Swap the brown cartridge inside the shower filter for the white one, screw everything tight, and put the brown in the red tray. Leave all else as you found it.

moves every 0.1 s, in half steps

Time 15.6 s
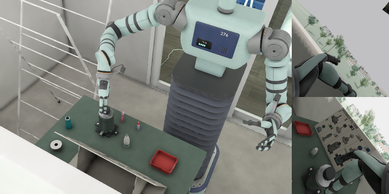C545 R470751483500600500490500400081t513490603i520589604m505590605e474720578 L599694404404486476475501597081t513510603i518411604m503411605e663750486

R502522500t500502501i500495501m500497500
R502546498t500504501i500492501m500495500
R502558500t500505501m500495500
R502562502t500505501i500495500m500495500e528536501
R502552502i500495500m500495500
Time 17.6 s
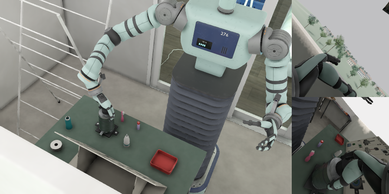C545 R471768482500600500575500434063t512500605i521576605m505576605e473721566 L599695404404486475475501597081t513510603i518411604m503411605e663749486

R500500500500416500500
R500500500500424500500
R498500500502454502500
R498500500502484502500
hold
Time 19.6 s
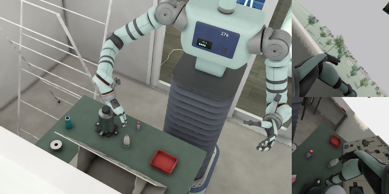C545 R485767475500600500558500419066t522503607i521581606m506581606e476725563 L599694404404486476475501597081t513510603i518411604m503411605e663749486

R464502538500534500500t499487497
R449502526500532500500t497489497
R440500509500532500500t495491498
R436500493500532500500t492495499
R441500473500532500500t490501501
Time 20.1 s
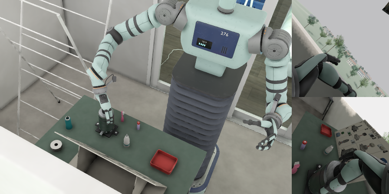C545 R470767479500600501531500405081t522483601i521581606m506581606e475723571 L599694405404486476475502597081t513510603i518411604m503411605e663749486

R452500458498532502500t489506502
R470498449498532502500t490512504
R489498443500532502500t494516505
R508500448500534502500t499517505e514522461
R524500461498534502500t505514505
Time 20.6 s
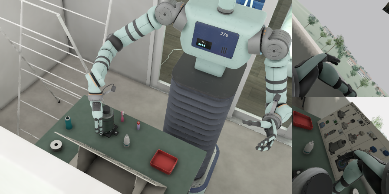C545 R465767466500600501502501400072t503496604i521581606m506581606e476725561 L598695404404486475475501597081t513510603i518411604m503411605e663750486

R535500478498534500500t508509503
R540500496498534500500t510503502
R539500516498534502500t510498501
R530498533498534502500t508494500
R516498547498532500500t505489498
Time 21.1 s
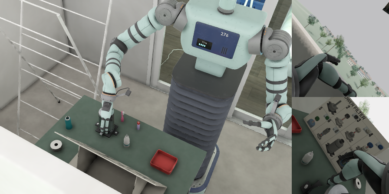C545 R475767468500600500472500404062t518506607i521581606m506581606e481732562 L599695404404486476475501597081t513510603i518411604m503411605e663750486

R497500556498532500500t500487497
R477500557500532502500t495486497
R462500552500532502500t492488497
R444500537500532500500t491493498
R435500521500532500500t489501500
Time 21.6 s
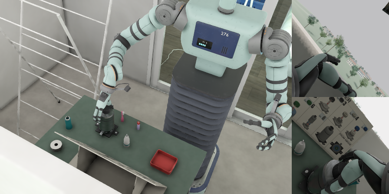C545 R466767481500600500445500417081t520483601i521581606m506581606e484733573 L599694405404486476475502597081t513510603i518411604m503411605e663750486

R438500501500532502500t488508502
R443500483500532502500t490512503
R456498466500532500500t498513504
R472498457500532500500t504512504
R492500458498534502500t508510504
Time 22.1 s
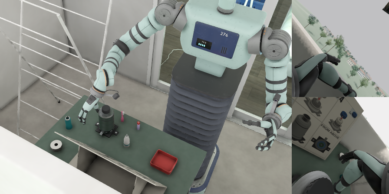C545 R454767475501600501423501436072t502497604i521581606m506581606e484735564 L598694404404486476475501597081t513510603i518411604m503411605e663750486

R512498462498534502500t511507503
R531500471498534502500t513503502
R543502484498534502500t516498501
R546502504500534502500t511492499
R547500524500532502500t506489498
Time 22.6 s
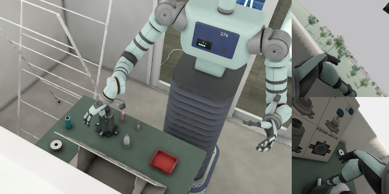C545 R463767471501600500407501462064t520505606i521581606m506581606e494742551 L599695404404486475475501597081t513510603i518411604m503411605e663750486

R542498540500532502500t500489498
R536498548500530502500t496490498
R526500547500524502500t494493498
R516500541500516500500t493496498
R507500524500508500500t494499500i500502500m500502500
